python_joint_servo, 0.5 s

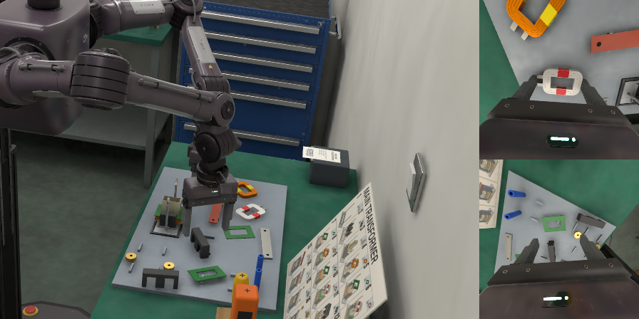R joints 115 37 -127 100 -66 16 30, 497 -204 147, 0 0 -100, -86 -50 0, 83. L joints 96 43 -124 106 -60 -4 -42, 430 205 24, 0 0 -100, -22 -98 0, 88. Torso joints 740. Base. Camera 618 -1462 975, -5 89 -46, 99 11 12
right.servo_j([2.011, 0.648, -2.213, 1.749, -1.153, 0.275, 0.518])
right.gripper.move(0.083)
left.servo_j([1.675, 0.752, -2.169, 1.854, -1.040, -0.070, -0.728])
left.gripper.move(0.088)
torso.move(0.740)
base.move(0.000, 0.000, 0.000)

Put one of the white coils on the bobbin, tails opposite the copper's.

right.servo_j([2.011, 0.649, -2.213, 1.751, -1.153, 0.274, 0.518])
left.servo_j([1.737, 0.767, -2.110, 1.925, -1.132, -0.032, -0.588])
left.gripper.move(0.080)
